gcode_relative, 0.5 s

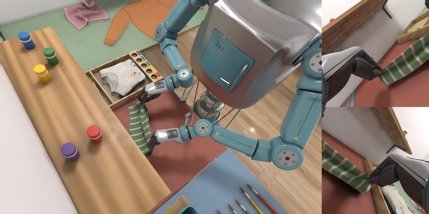R 409 -141 90, 44 -20 -88, 79 -37 48, 0, tips 12 37 125, 21 48 125, 5 51 126. L 498 50 89, 44 -20 -87, -79 37 -48, 0, tips 16 -36 125, 21 -48 125, 3 -43 123. Base. Camera 715 248 866, -39 -35 -85, -79 61 11

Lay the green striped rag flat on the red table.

T1 G91 G1 X-11.4 Y5.1 Z-8.7 A-0.3 B-0.4 C0.0 S0.0
T2 G91 G1 X-10.6 Y5.1 Z-8.5 A-0.3 B-0.4 C0.0 S0.0
